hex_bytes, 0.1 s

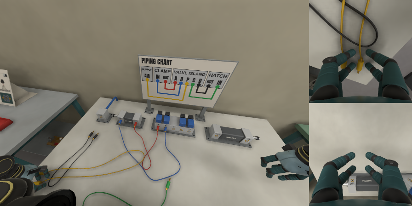R 465 471 113, 0 100 0, -98 0 19, 22, tips 19 -19 131, 19 19 131, -19 19 131, -19 -19 131. L -549 615 104, -2 100 -1, 30 0 -95, 21, tips 19 19 131, 19 -18 131, -19 -20 131, -19 20 131. Base. Head 11 43. Camera 629, 0 68 73, 100 0 0

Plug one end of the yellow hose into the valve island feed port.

800800800800800800CC18008008008008008008008008008008008008008008007F580B800C8C8008008008007F4806800800800800800800800800800800800
